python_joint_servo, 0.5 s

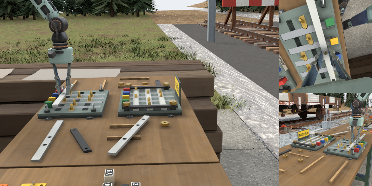R joints -70 42 -42 122 50 35 82, 364 225 72, 1 -1 -100, -100 2 -1, 24. Torso joints 439. Base. Camera 667 -1386 439, 2 97 -24, 100 -2 -2
arm.servo_j([-1.220, 0.732, -0.737, 2.132, 0.877, 0.612, 1.440])
arm.gripper.move(0.024)
torso.move(0.439)
base.move(0.000, 0.000, 0.000)

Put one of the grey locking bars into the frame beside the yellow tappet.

arm.servo_j([-1.201, 0.751, -0.709, 2.131, 0.902, 0.589, 1.422])
arm.gripper.move(0.014)
